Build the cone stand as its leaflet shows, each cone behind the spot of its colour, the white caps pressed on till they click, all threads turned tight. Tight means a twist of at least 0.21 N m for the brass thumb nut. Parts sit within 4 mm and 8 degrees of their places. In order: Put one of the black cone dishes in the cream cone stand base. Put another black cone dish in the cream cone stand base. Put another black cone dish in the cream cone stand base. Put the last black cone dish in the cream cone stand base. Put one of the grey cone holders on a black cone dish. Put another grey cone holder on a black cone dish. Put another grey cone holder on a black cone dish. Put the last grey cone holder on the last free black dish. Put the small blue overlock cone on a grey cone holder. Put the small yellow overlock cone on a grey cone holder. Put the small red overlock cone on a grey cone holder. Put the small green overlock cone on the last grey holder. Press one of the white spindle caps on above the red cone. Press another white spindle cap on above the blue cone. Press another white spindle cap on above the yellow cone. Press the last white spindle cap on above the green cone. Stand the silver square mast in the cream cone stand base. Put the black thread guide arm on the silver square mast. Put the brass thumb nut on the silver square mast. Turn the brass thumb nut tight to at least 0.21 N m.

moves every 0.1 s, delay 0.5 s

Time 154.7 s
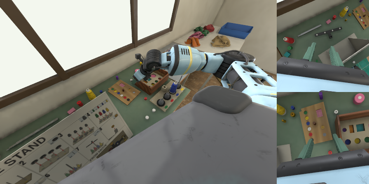C550 R493604359462587531564500577059e591554330 L384563259495586550600500509042e373539159 E470550

R448501495500498500500e450501498
R448501495e450500495
R448503495500498500500
R448502495
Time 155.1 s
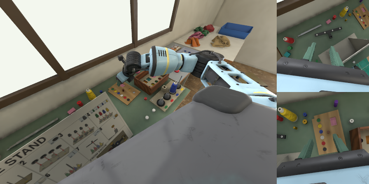C550 R470605357460587530561501579059e569557335 L384563259495586550600500509042e373539159 E470550

R448501495500498501500
R449503495500498501500
R452503495
R461504496501499500500
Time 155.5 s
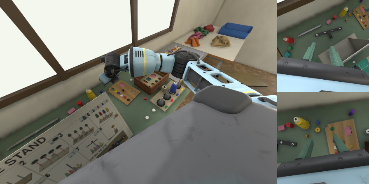C550 R447606355460587529559500581059e547557334 L384563259495586550600500509042e373539159 E470550

R476507498
R489508500500499501500
hold
hold
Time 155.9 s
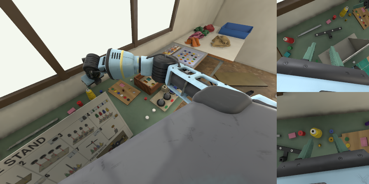C550 R424607352459587528557501582059e524557327 L384562259495586550600500509042e373539159 E470550

hold
R500500500
R500505500
R500515500
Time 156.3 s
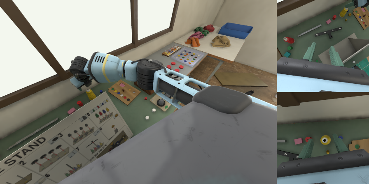C550 R412609351459587528556500583059e511557319 L384563259495586550600500509042e374539159 E470550

R500524500
R501529500
R501528501
R500524500
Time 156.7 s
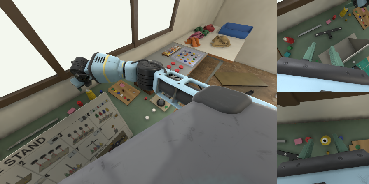C550 R412609351458587527556500583059e511558319 L384563259495586550600500509042e373539159 E470550

R500517500501500500460
R500509500500500500460
R500503500500500500460
R500500500500500500461
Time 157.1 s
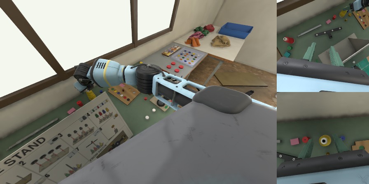C550 R412618351458587527556501583059e510562317 L384563259495586550600500509042e373539159 E470550

hold
hold
hold
hold
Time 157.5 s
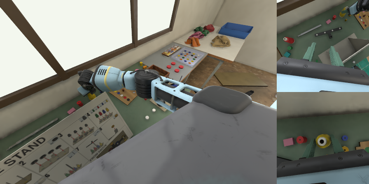C550 R412626351458587528556500583039e509566315 L384562259495586550600500509042e373539159 E470550

R501488500
R504474501
R514463503500501500500
R527461504
R540469507500501500500
R549481509500501500500
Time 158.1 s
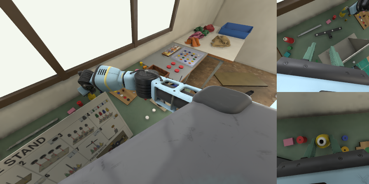C550 R412626351458587528556500583038e509566315 L384563259495586550600500509042e373539159 E470550

R554490510500502500500
R555492510
R555494509499502499500e554494513
R556494509
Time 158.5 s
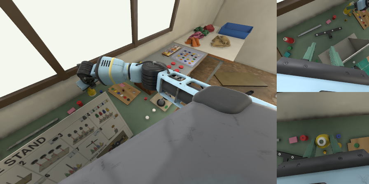C550 R419612352458586528556500583039e518560323 L384563259495586550600500509042e374539159 E470550

R556493510500502499500
R556494510
R555494509500501500500
R555493509500502500500
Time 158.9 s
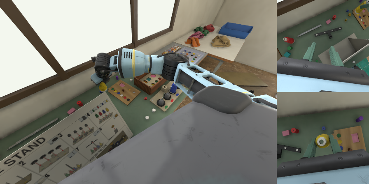C550 R441606356459586530558500581039e541558333 L384563259495586550600500509042e373539159 E470550

R555493509e551491490
R555494509499502500500e549490487
R554493509
R554494509500501499500
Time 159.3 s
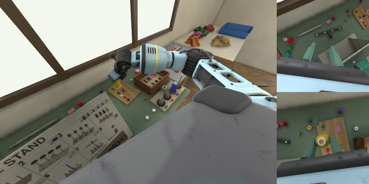C550 R465603360460586531560500580039e564555335 L384562259495586550600500509042e373539159 E470550

R554493509500502499500
R555494509
R555493509500501500500
R555493509500502500500
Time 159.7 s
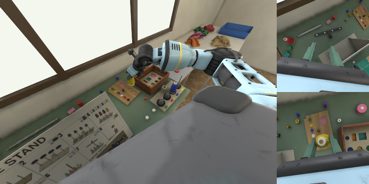C550 R489600365461586532563500578039e587552331 L384563259495586550600500509042e373539159 E470550

R554493509
R554493509500502500500
R554493509
R554493509499502499500
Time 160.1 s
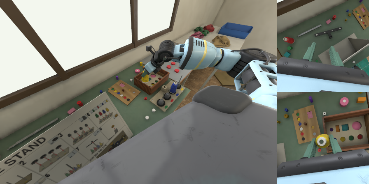C550 R513597369462587532564500577038e606549322 L384563259495586550600500509042e373539159 E470550

R554493509
R554494509500501500500
R552493509500502500500
R548494508
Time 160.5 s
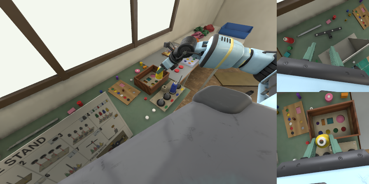C550 R537594373462586533566500575038e621546310 L384563259495586550600500509042e373539159 E470550

R535498505500501500500e508500488
R521502503
R509502502
hold
